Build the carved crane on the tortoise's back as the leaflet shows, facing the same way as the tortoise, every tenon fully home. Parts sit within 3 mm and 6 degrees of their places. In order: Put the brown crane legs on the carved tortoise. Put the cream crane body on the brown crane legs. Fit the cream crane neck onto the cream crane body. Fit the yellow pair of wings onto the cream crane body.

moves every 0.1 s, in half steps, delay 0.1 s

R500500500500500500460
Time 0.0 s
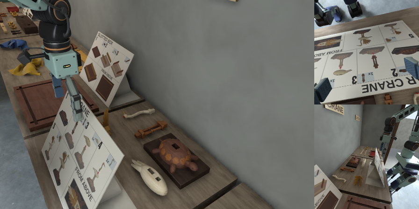C533 R446600396500600500439500580138e408486328

R503500503500500500460
R508498506500500500460
R520488519500502500460
R536474535499502502460
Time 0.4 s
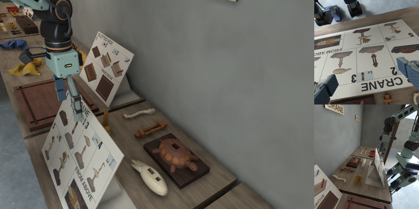C533 R447599397500600500439500580110e409487329

R550474546499504502466
R558486556500506503500
R562508559
R562530559501502498500
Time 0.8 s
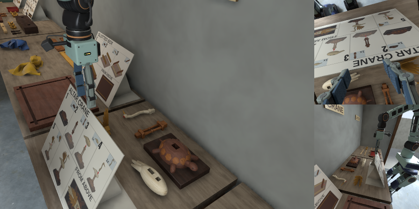C533 R456595406499600500442500581069e415489337

R561552555503500497500
R554568547504496495500
R548568537502496494500
R535554527502496494500
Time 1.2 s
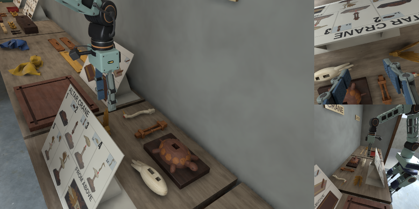C533 R471607418500600500441500581069e425497351

R524534518
R515518513
R509508508
hold
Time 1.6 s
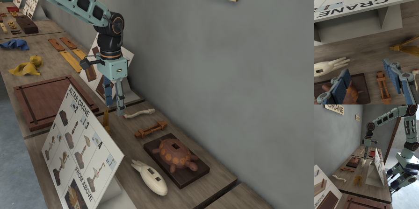C533 R476614422502600501440501580069e430502357

hold
R500498500
R499498502
R501500506501500498500
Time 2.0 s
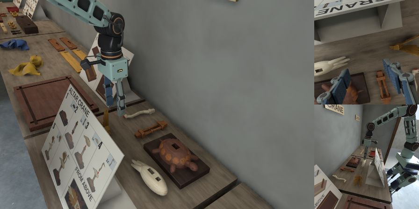C533 R476614422502600501440501580069e430503357

R509524520505504494500
R522552539508510491500
R535576558511510483500
R548586568516508477500
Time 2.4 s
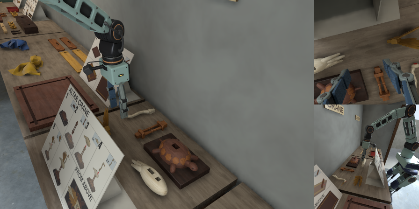C533 R478619427506600504443500582069e431505361

R549588564519502474500
R545584555520498473500
R533570538520494475500
R521552522517492480500
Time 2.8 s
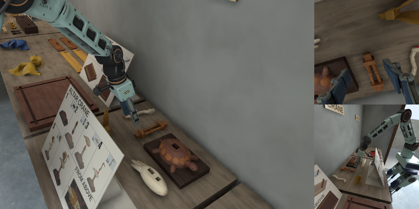C533 R488638440523596515445500583069e432516373

R511532509510494485500
R505520504505496491500
R502508501
hold
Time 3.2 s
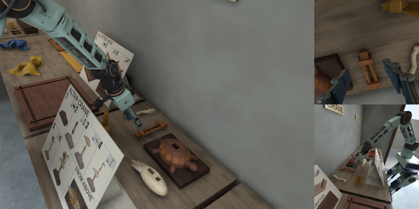C533 R491646443533591524441500581069e430520377

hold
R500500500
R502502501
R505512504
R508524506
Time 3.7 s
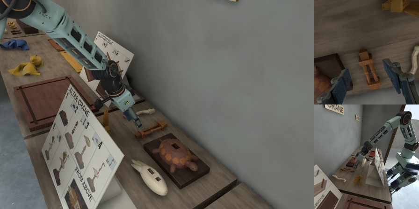C533 R491647443533591524441500581069e430520377

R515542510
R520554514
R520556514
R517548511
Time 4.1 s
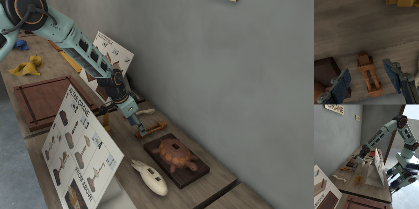C533 R495657446533591524441500581069e433527381

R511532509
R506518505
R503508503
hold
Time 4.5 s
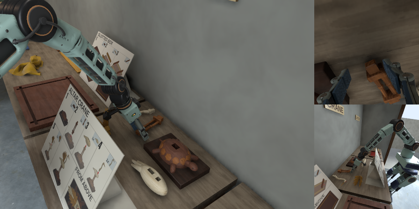C533 R497663447533591524441500581069e436534384

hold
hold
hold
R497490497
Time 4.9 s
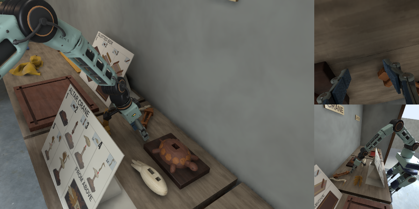C533 R497663447533591524441500581069e436534384

R492478494
R485460490
R480450486503496500500
R487458494506482499500
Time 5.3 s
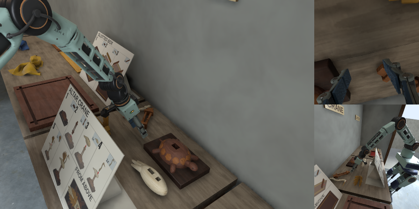C533 R496658446533591524441500581069e434530383

R497480503510464498500
R508494512515452494500
R510496519519446493500
R511498525520442488500
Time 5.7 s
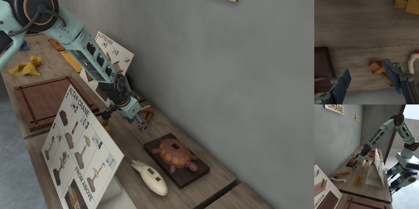C533 R494652447527587541420496560069e442523373

R514504530521446487500
R512514536519456487500
R513522537515468489500
R508532538509482495500
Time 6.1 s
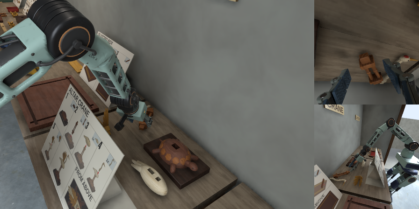C533 R497654454517578560404500528069e463530359

R509536530
R505534525
R503526521
R504518514
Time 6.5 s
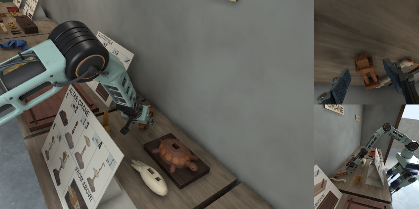C533 R498661460515577563403500523069e469541360

R502512507
hold
hold
hold
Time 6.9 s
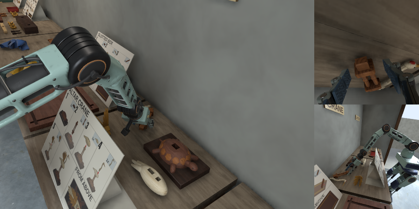C533 R499663461515576563403500523069e469545361

R503500500
R504502498498502499460
R501502498498502499460
R499500502500500500460
R501500498500500500460
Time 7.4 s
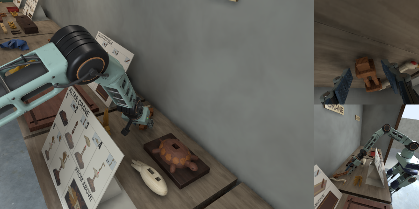C533 R499663461516577562403501524057e468544362

R501500498500500500460
R500500500500500500462
R500500500
hold
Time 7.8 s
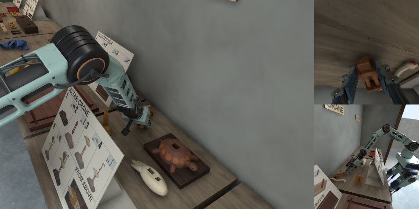C533 R499663461516577562403501524036e468544362

hold
hold
R500488500
R500474497500498497500
R504456485497490485500
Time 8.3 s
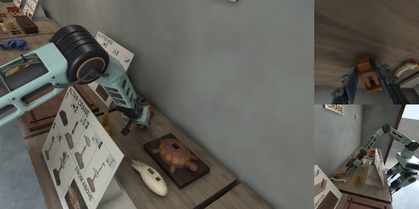C533 R499663461516577562403500524036e468544362

R509444471491478470500
R515432460487468456500
R522430451482464449500
R528430448479460444500
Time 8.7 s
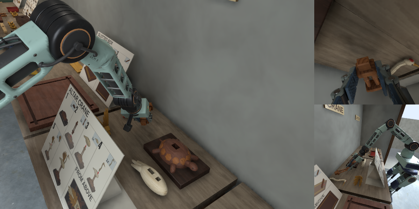C533 R501651455522576561403522509036e460530362

R529432449476460444500
R531436450475460446500
R534438450472458446500
R534442450469458446500
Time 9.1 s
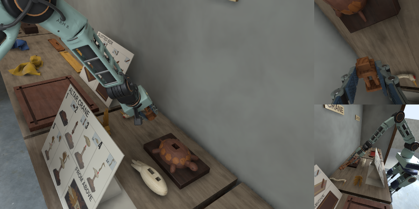C533 R507636444535574557422557474036e444516364

R534444450468460448500
R535446451465460448500
R535448454464460449500
R534454456463462451500
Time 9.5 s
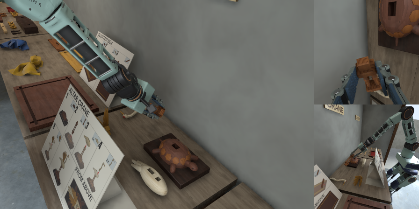C533 R514624433547571552462570439036e430509366

R534456456461460453500
R534462458460460454500
R533466460459460456500
R530472460456462456500
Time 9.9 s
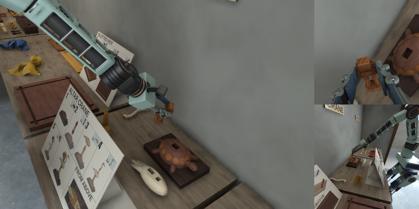C533 R522614423556568548508553416036e421507368

R528478463456462459500
R525488469458462463500
R522500474461462468500
R514514483475476480500
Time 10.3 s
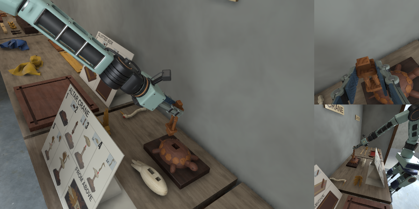C533 R528609415563565544545516412036e414510374

R505526491488490490500
R501524498495496496500
R500514500
R501506498
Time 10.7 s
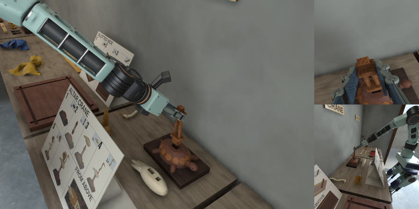C533 R529613413563564544557500418036e413517380

hold
hold
hold
R499502502
R497508500
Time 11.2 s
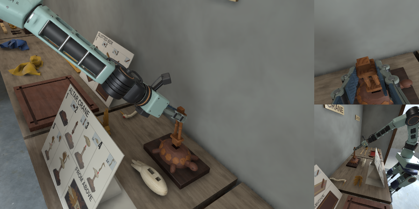C533 R529614413563564544557500418036e413517381

R497512500
R500514500
R500516500
R500516500
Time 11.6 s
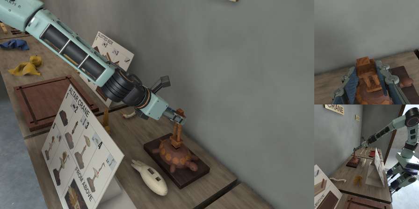C533 R529617413563564544557500418036e413519382

R500516500
R499518502
R499520502
R499522502
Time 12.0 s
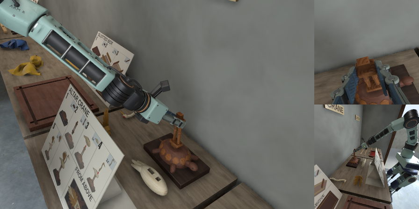C533 R529620413564564543557500418036e414522385

R499518502
R499512502
R499506502
hold
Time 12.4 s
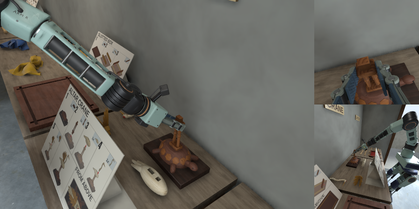C533 R529623413564563544557499418036e414526387

hold
R499506502499500502525
hold
hold
hold
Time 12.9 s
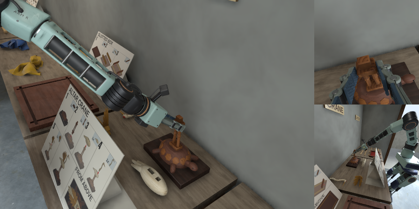C533 R529624413564564543557499418046e414526387

hold
hold
R497498497
R489492494e487496500
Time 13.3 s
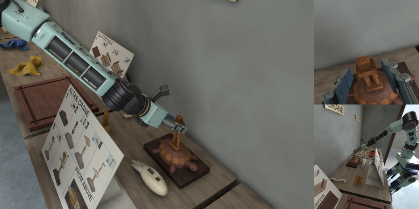C533 R529624413563564543557499418062e414526387

R480480486
R468466476
R462452474
R466440475
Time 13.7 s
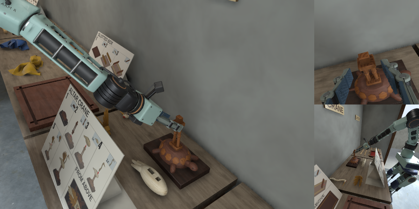C533 R523618409564564543557499418062e410521385

R473434480500500500500
R478434482
R484444484
R489464491500500500500
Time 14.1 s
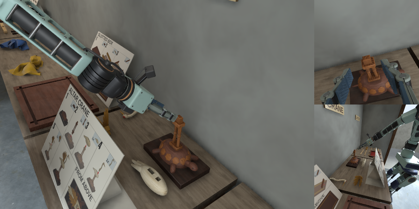C533 R517604405564564543557499418062e403508373

R494482495
hold
hold
R502500501
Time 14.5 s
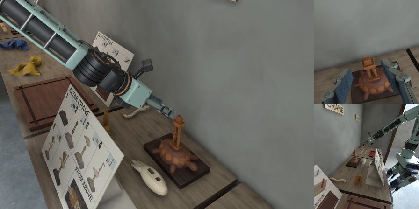C533 R516601404564564543557499418062e402503367

hold
B496500500
B483501500
B469502500
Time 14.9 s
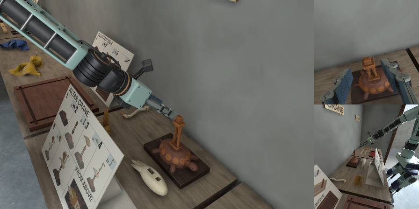C533 R516601404564564543557499418062e401503367

R495496496501500498500 B461502500
B465502500
B478502500
B493503500
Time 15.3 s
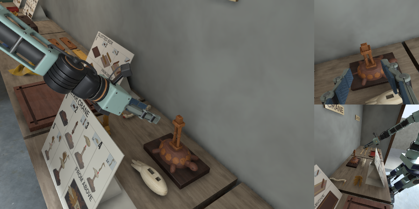C533 R503600395564563544557499418062e389503359

B502507500
B503515500
B502522500
B501528500
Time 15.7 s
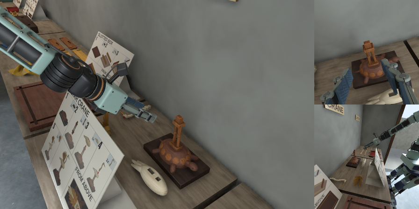C533 R500601398564563544557500418062e386503361

B502531500
B502531500
B501529500
B500524500
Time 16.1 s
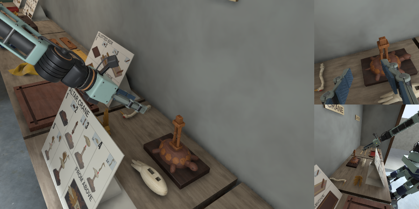C533 R493601410564563544557499418062e379503371

B501518500
B501510500
B504502500
B515498500
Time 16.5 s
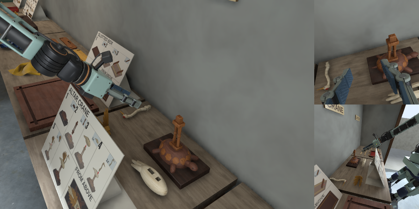C533 R489601415564563543557499418062e374503378

B530497500
B541498500
B542498500
B534498500
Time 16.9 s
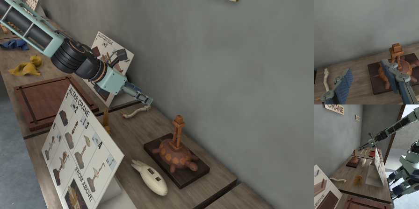C533 R500601422564563544557499418062e383503384

B517499500
hold
hold
hold
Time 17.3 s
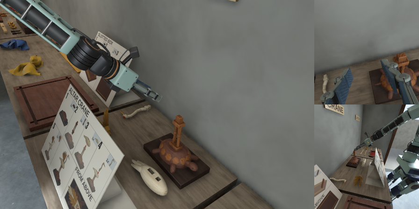C533 R506601426564563544557499418062e391503389

R502500501
hold
hold
hold
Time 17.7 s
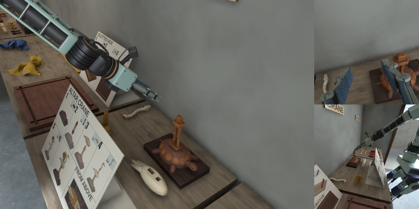C533 R505600426564563544557499418062e391503389

R498500499502502501519
R495502496502504504500
R496516489505516512500
R500532482509532520500
R506550474511544527500
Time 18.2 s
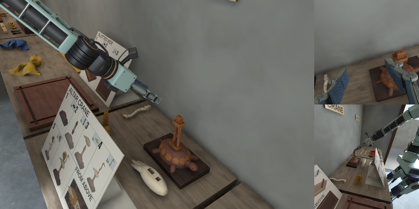C533 R505602425563565542552504415081e392502387

R508562465511550530500
R509564458508552528500
R507562457506554524500
R505564453505556522500
